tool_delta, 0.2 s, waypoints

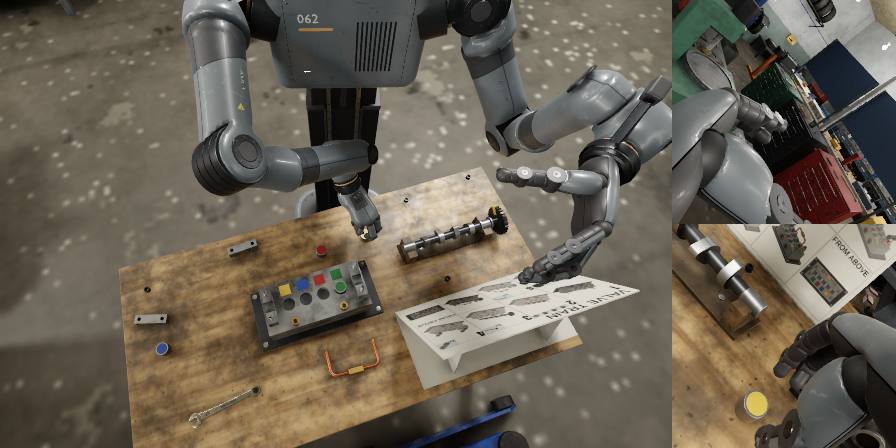R 70 941 451, -1 100 0, 54 0 -84, 46, tips 17 16 124, 26 78 125, 6 78 125, -13 40 67. L 215 409 200, -99 4 -15, -15 -8 99, 96, tips 17 13 122, 29 -106 123, 6 -107 125, -18 -107 121. Base. Camera 1819, 0 90 43, 100 0 0

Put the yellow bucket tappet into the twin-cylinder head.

R504511535500500500501t500500500i500500500m500501500r500500500 L500500500 B500500500
